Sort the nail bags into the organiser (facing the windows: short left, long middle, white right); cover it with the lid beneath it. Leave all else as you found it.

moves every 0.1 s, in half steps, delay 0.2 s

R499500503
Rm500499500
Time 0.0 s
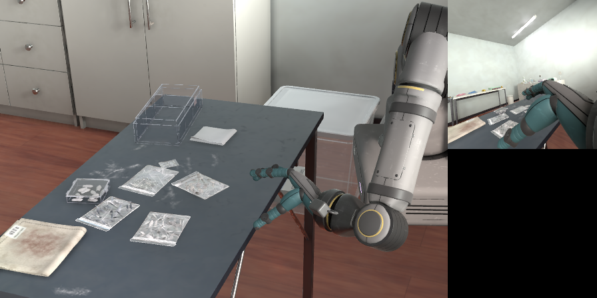C527 R508649500410540520501458591081t513490603i518589604m503590605e577586514

Ri498500500m500484499
Ri496500500m500463488
R498498501i496500500m501453468
Ri497500500m502464463
Rm501484473
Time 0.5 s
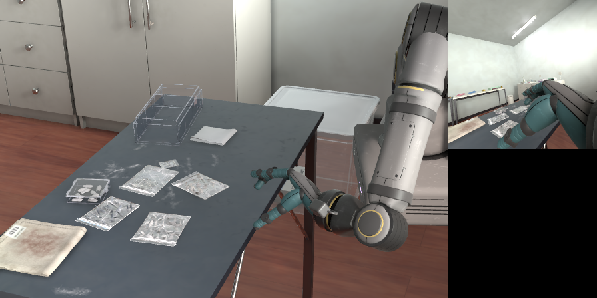C527 R508649500410540520501458591065t513490603i514589604m504545585e577586514

Rm501496488
Rm500499494
Rm500500496
R492502510497502499500m500500497
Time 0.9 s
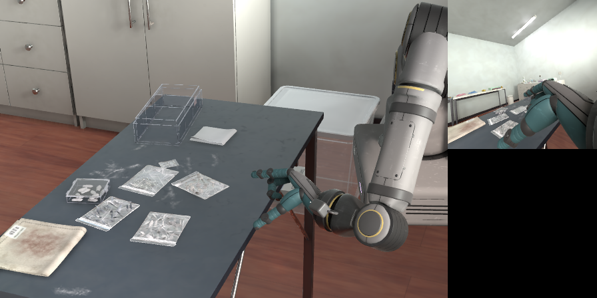C527 R508649500410540520501458591061t513489603i513589604m505537565e577586514

R482504519494504499500
R463510539486508497500
R445514558481512496500
R426520577472516494500
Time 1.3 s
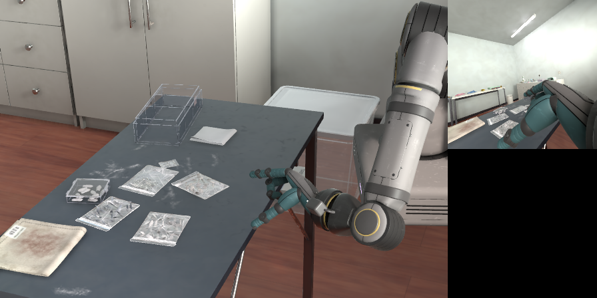C527 R506649502411540520503460592061t513489603i513589604m505537562e576586515

R414524591470520494500
R405526599466522492500
R401528601464522493500
R401526604464522493500
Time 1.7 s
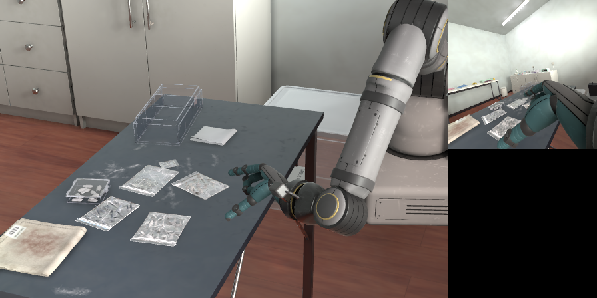C527 R494653514414546522511474596061t513489603i513589604m505537562e569584519

R401528604464522493500
R407536595467520493500e443508533
R420552582472518494500
R438560558481512496500
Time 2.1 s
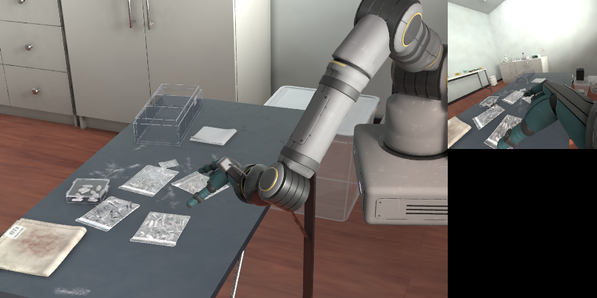C527 R477659531419555523523494597061t513489603i513589604m505537562e559583525

R458560538
R477546520
R489528509497500499500
hold
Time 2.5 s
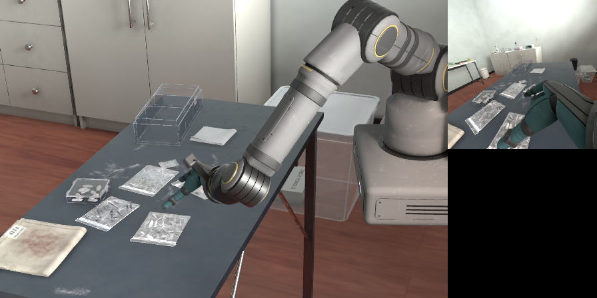C527 R470668537421557522527499596061t513489603i513589604m505537562e552588526

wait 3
R501498502
R499502503t500503501i500497501
R495514503t500505501i500496501
R487530506
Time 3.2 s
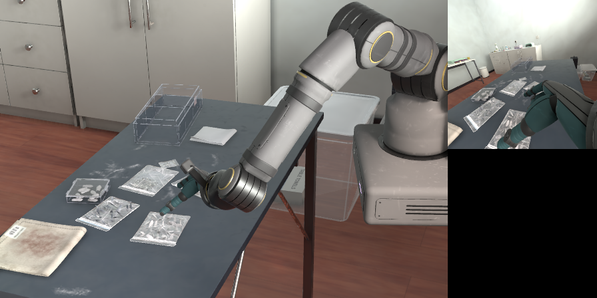C527 R470669537421557522527500596059t513491604i513587604m505537562e552589526

R481546508500498500500t500505501i500493501
R476558511500496500500t500506500i500494500
R474564512500494500500i500494500
R474566512t500504500i500496500
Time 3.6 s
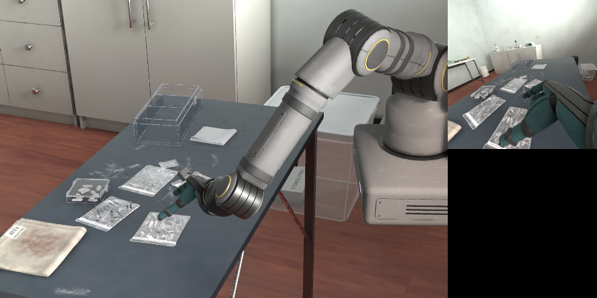C527 R467676538421557521526500597047t513498605i513579605m505537562e549594525

R478560510497496499500t500504500i500495500
R481552510497496499500t500505500i500495500
R487534506i500495500
Rt500504500i500495500
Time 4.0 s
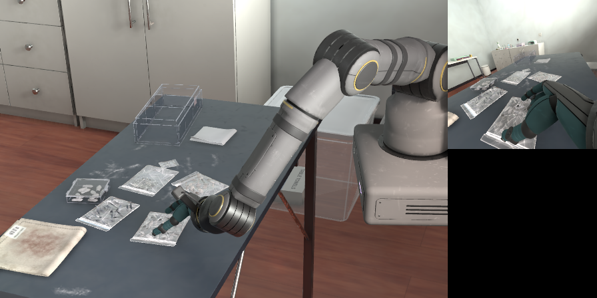C527 R464684539420557520524500597041t513502605i513574605m505537562e545602525

Rt500504500i500495500
Ri499495500
Rt499504500i499495500
Rt499504500i499495500
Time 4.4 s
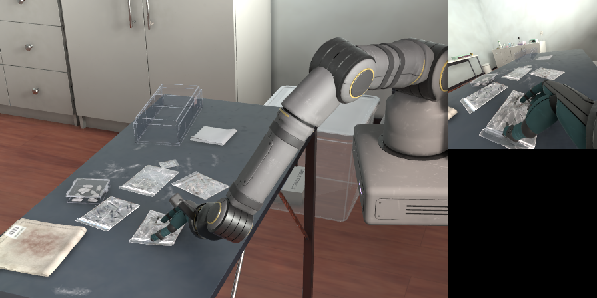C527 R463687539420558518523500597034t514506605i513569605m505537562e544604525

Rt499504500i500495500
Rt499504500i500495500
Rt499504500i500495500
Rt499504500i500495500
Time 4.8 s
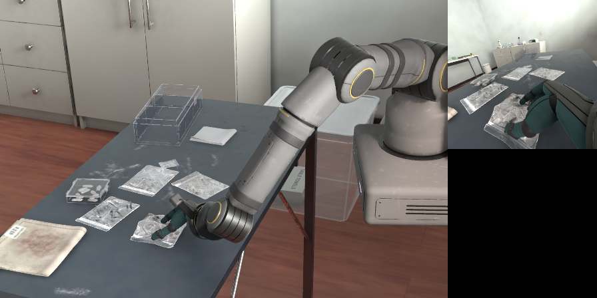C527 R463687539420558518523500597027t513510605i513563605m505537562e545604525

R499500503t499505500i500495500
Rt499505500i499494500
Rt499505500i499494500
Rt499505500i500494500
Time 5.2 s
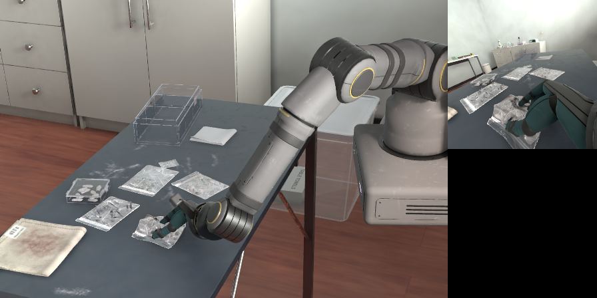C527 R463687540420558518523500597020t514514605i513558606m505536562e545604525

Rt499505500i500493500
Rt500505500i501493500
Rt499506500i501493500
Rt499506500i501493500
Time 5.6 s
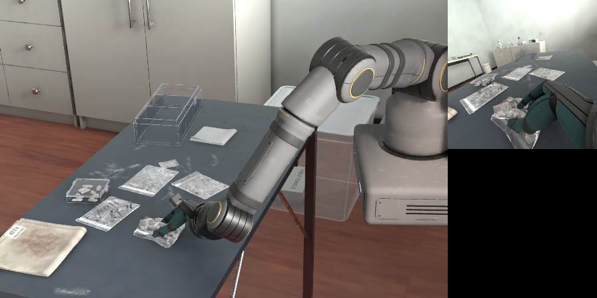C527 R463686540420558518523500597012t514519605i513551606m505536562e545604525

Rt499506500i501493499
Rt499507499i501492498
Rt499507499i501492498
Rt499507499
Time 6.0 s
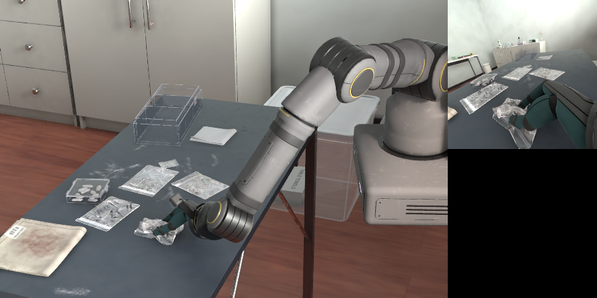C527 R463687540420558518523500597003t514525605i514544606m505536562e545604525

Rt499503499i501497499
Rt499508498i501493498m500500499
Rt500514496i502488496m500500497
Rt500518494i502485493
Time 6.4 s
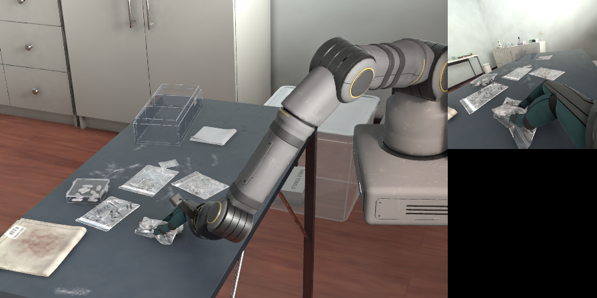C527 R463687540420558518523500597001t514526605i514542605m505537562e544604525

Rm500500497
R499496503i501485493m500500497
R499480503
R499458503m500500497
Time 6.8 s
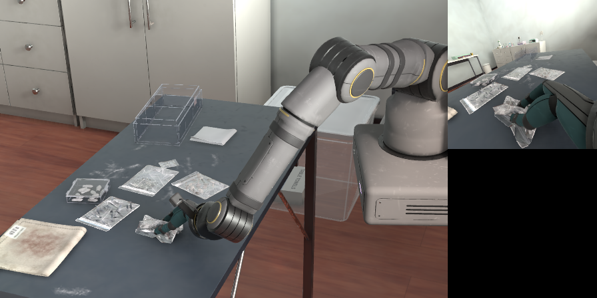C527 R463686540420558518523500597000t513527605i515542605m505537558e544604525

R498428501e519448504
R499402503t502517495m500500498
R499384510m500500498
R499380524501500497500m500500498
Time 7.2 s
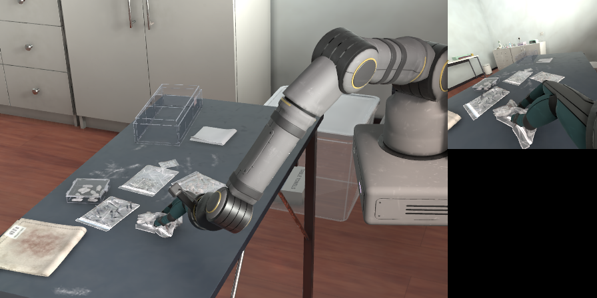C527 R463678540420558518523500597000t512527605i515542605m505537555e547597526

R496388553500500493500m500501498
R493408584498500487500
R491436614496500483500
R489464636496500479500
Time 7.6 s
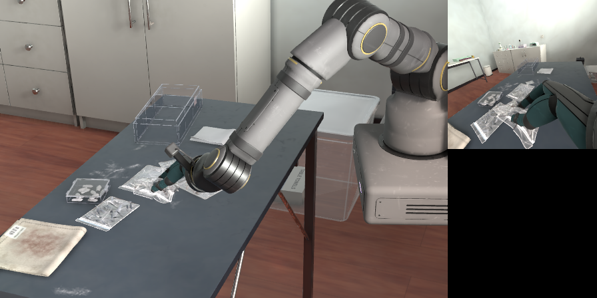C527 R463661545422560518522500597000t512528605i515543605m505537553e550584532

R489482646496500479500e494462564
R489490654495500477500e490472562
R489494654495500477500
R489494654495500477500
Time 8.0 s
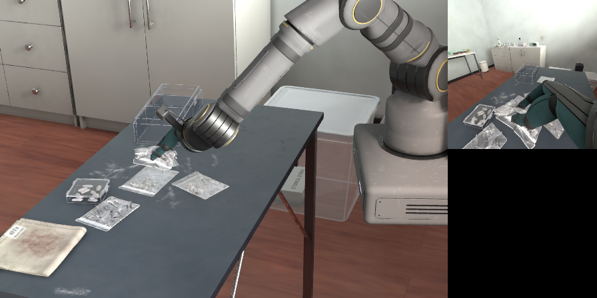C527 R461656567429569517523500597000t511527605i515542605m505538553e550576542

R490496655495500477500
R489496654495498477500
R489496654495498477500
R487494655495498477500
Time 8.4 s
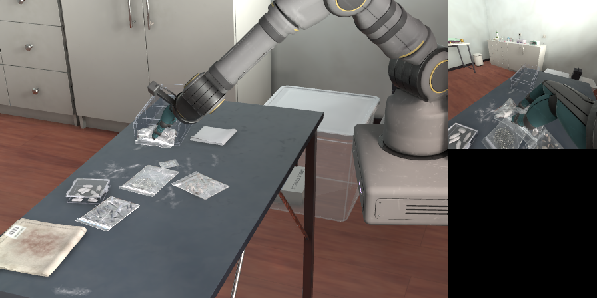C527 R460656590438578514522500597000t510527605i515542605m505538553e547574553

R488494656495500477500
R487494655495500477500
R490496655495500477500
R490496652496498479500
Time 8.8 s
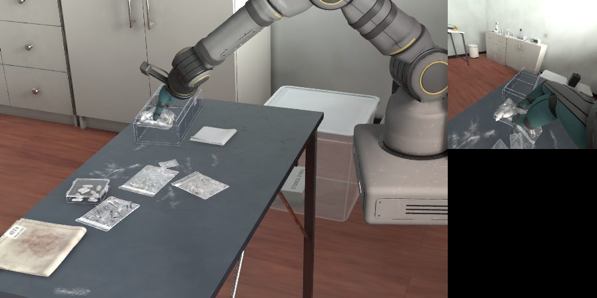C527 R458656614449585512522500598000t509528605i515541605m505538553e543576565

R492496647496498479500e474542584
R492496633495498482500
R492496608497500485500
R494498578498500489500
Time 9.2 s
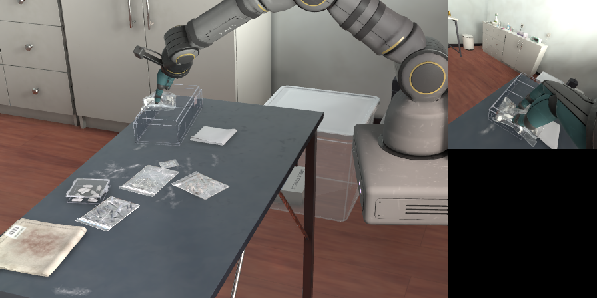C527 R456655639460591509521500598000t509528605i515541605m505538553e539582579

R498498547498500494500
hold
hold
hold
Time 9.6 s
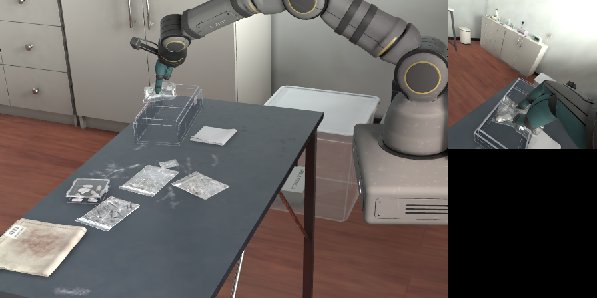C527 R456655646463593508521500598000t508528605i515541605m505538553e537586585

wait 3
R500512500
R500528500
R500548500
R500562500
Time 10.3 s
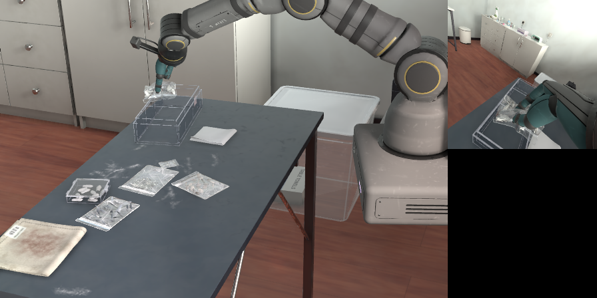C527 R456657646463593508521500598000t509528605i515541605m505538553e537587586

R500570500
R500574500
R500574500
R500574500
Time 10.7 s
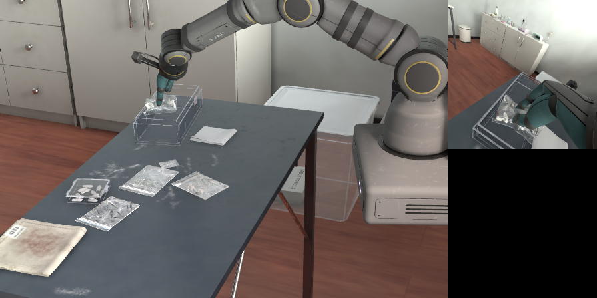C527 R456667646463593508521500598000t509528605i515542605m505538553e534591586

R501566502
R501556502
R501536502
R500518500
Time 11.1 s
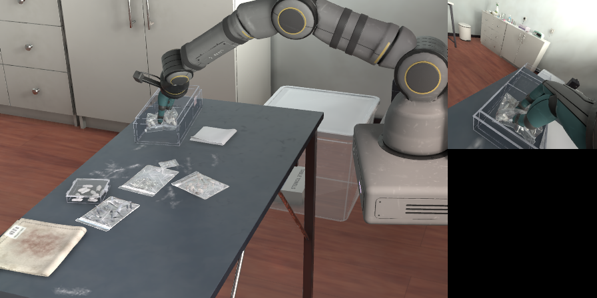C527 R456678646463593508521500598000t509528605i515541605m505538553e532597587

hold
hold
Rt506516495
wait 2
Rt506512496i501491496m500500501
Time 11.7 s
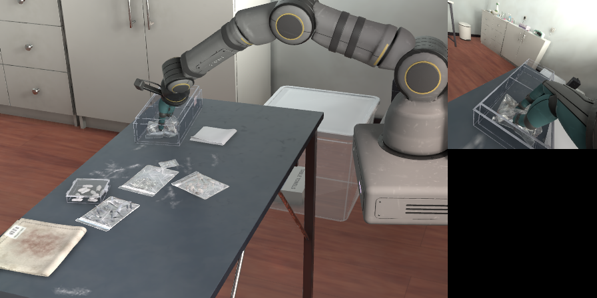C527 R456680646463593508521500598000t508528605i515541605m505538553e531599587

Rt505502499i499504500m500500505
Rt505496500i498514501m500498507
Rt505494500i498515500m500499507
Rt503493500i498514499m500500502
Rt501496500i499506500m500500502
Rt500499500i500501500m500500502
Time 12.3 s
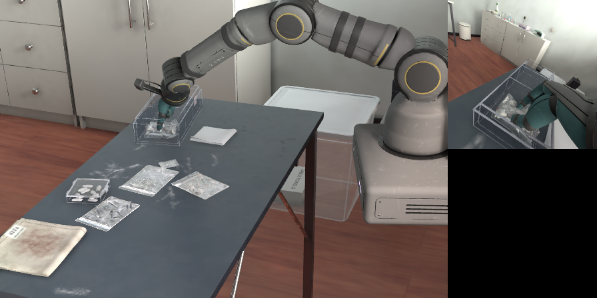C527 R456680646463593508521500598009t513524604i513554605m505536560e531599587

Ri499502501m500500502
Rt499498500
R500498500
R500488500t499498500e500494493
R500474500
R500458500t499498501
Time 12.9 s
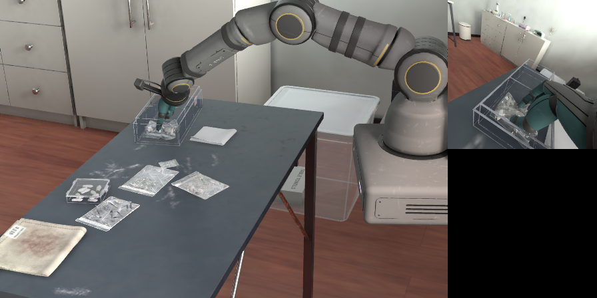C527 R456680646463593508521500598011t513523604i512557606m505536562e531598586

R500450500t500499501
R500448500i500499500
R500452500t501501500
R501466502
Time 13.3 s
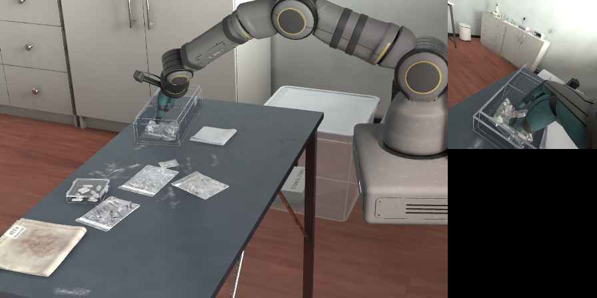C527 R456672646463593508521500598013t512521605i512557606m505536562e533595586

R501480502
hold
R500496500
hold
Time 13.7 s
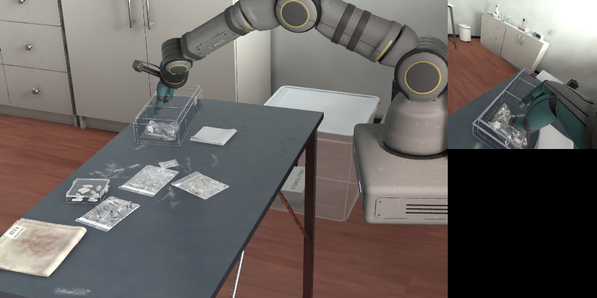C527 R456669646463593508521500598012t513522605i512557606m505536562e534592586

hold
R501484497t500499500i500501500
R500468493t500494500i500507500
R496454469501498504500t500488500i500512500
R495450441502498511500t500484500i500516500
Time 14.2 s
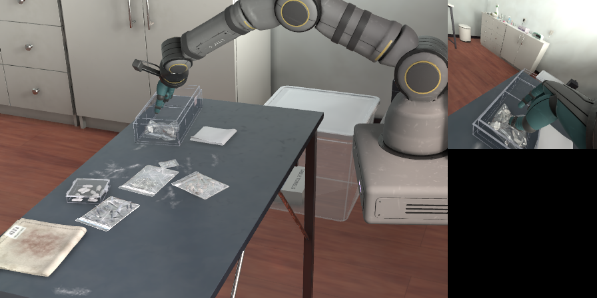C527 R456667646463593508521500598015t513520605i512559606m505536562e534591586

R490462406504498517500t500482500i500517500e515452432
R488478381504500521500t500481499i500518499
R487494365505500523500t500484498i500515498
R486500358504500524500i501509498
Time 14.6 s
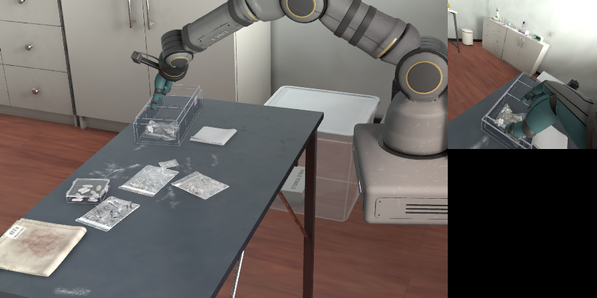C527 R455661637458590509520500598041t513503605i512577606m505537562e537584578

R486502356505500526500t500495499
R485504357505498526500e510494407
R485504357505498526500e510500407
R485504357505498526500e512508409
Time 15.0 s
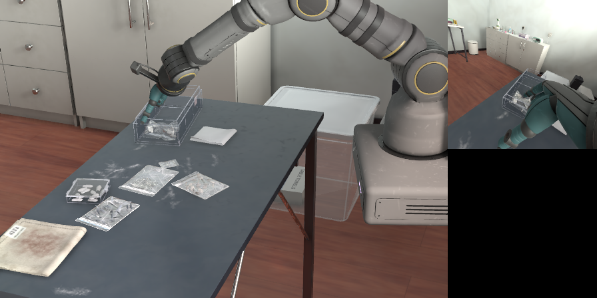C527 R452660613445583511520500598060t513490603i513589604m505537562e538581564

R486504356505500526500e513514415
R486504356505500526500e513520417
R485504357505500526500e513526422
R485504357505500526500e511530426
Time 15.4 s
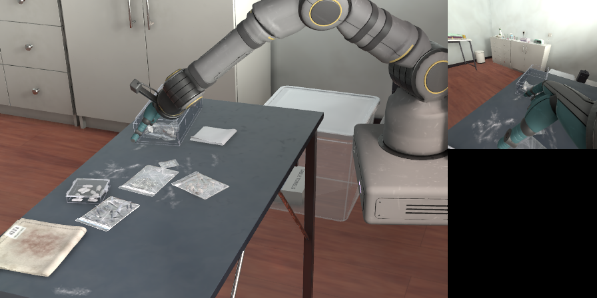C527 R449661593436575513520500598060t513490603i513589604m505537562e540583550

R485504357505498526500e511536430
R484508360504498524500e509544434
R482524375504498521500
R481540395504500517500
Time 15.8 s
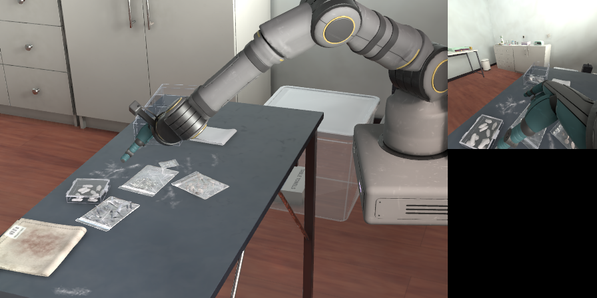C527 R447661571426566515519500598060t513490603i513589604m505537562e542588539

R481552431503500512500
R485552462
R491538487
hold
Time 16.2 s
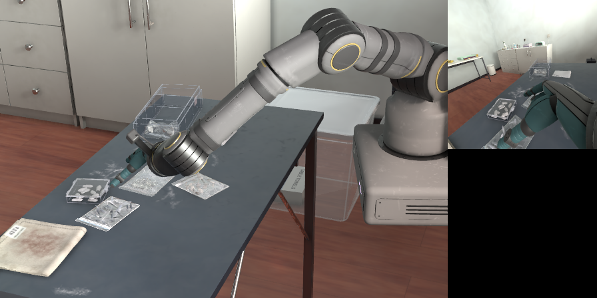C527 R444667555420558516519500598060t513490603i513589604m505537562e540598533

hold
hold
R499500503
hold
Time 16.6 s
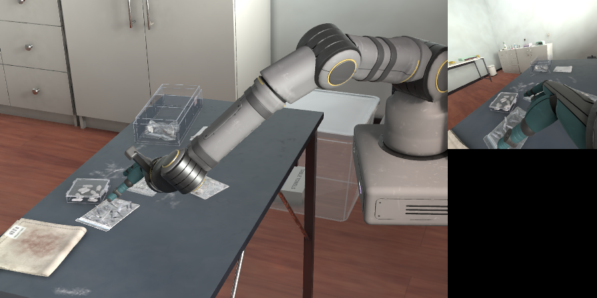C527 R443670554420558516519500598060t513490603i513589604m505537562e539600532

R499502503t500502501i500498501
R495512503t500504501i499496501
R488526503498502501500t500505501
R480540506t500505501i500495501
R476552507500504500500i500494500
R474558508500504500500t500503500
